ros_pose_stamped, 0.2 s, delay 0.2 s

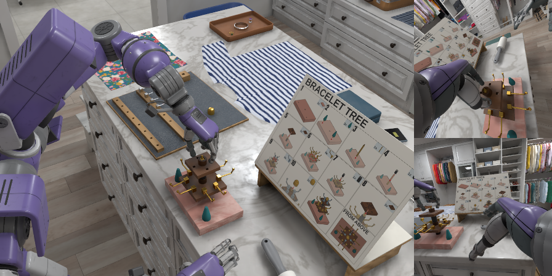R 474 -220 1041, 20 74 -64, 91 11 41, 96, tips 15 -12 123, 21 106 124, 4 106 125, -13 107 122. L 508 76 1077, 2 -1 -100, -80 60 -2, 24, tips 15 -20 124, 15 -74 125, 6 -43 74, -10 -41 66. Base. Camera 388 -826 1904, 11 76 -64, 99 -15 0
right_pose: {position: {x: 0.4739, y: -0.2200, z: 1.0413}, orientation: {x: -0.537, y: -0.729, z: -0.395, w: 0.157}}
right_gripper: {position: 0.0960}
right_thumb: {thumb_x: 0.0150, thumb_y: -0.0121, thumb_z: 0.1231}
right_index: {index_x: 0.0211, index_y: 0.1057, index_z: 0.1242}
right_middle: {middle_x: 0.0040, middle_y: 0.1064, middle_z: 0.1253}
right_ring: {ring_x: -0.0125, ring_y: 0.1067, ring_z: 0.1216}
left_pose: {position: {x: 0.5081, y: 0.0755, z: 1.0775}, orientation: {x: -0.449, y: 0.893, z: -0.009, w: 0.004}}
left_gripper: {position: 0.0241}
left_thumb: {thumb_x: 0.0151, thumb_y: -0.0195, thumb_z: 0.1241}
left_index: {index_x: 0.0152, index_y: -0.0738, index_z: 0.1254}
left_middle: {middle_x: 0.0061, middle_y: -0.0434, middle_z: 0.0740}
left_ring: {ring_x: -0.0103, ring_y: -0.0406, ring_z: 0.0656}
base: {forward: 0.0000, left: 0.0000, turn_left: 0.000}

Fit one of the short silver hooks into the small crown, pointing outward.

right_pose: {position: {x: 0.4737, y: -0.2202, z: 1.0414}, orientation: {x: -0.537, y: -0.729, z: -0.395, w: 0.157}}
right_thumb: {thumb_x: 0.0149, thumb_y: -0.0120, thumb_z: 0.1231}
right_index: {index_x: 0.0211, index_y: 0.1056, index_z: 0.1243}
right_middle: {middle_x: 0.0039, middle_y: 0.1063, middle_z: 0.1253}
right_ring: {ring_x: -0.0126, ring_y: 0.1067, ring_z: 0.1216}
left_pose: {position: {x: 0.5063, y: 0.1509, z: 1.1068}, orientation: {x: -0.578, y: 0.816, z: -0.008, w: 0.006}}
left_gripper: {position: 0.0239}
left_thumb: {thumb_x: 0.0150, thumb_y: -0.0197, thumb_z: 0.1241}
left_index: {index_x: 0.0151, index_y: -0.0735, index_z: 0.1253}
left_middle: {middle_x: 0.0060, middle_y: -0.0435, middle_z: 0.0744}
left_ring: {ring_x: -0.0097, ring_y: -0.0412, ring_z: 0.0652}
base: {forward: 0.0000, left: -0.0001, turn_left: 0.000}
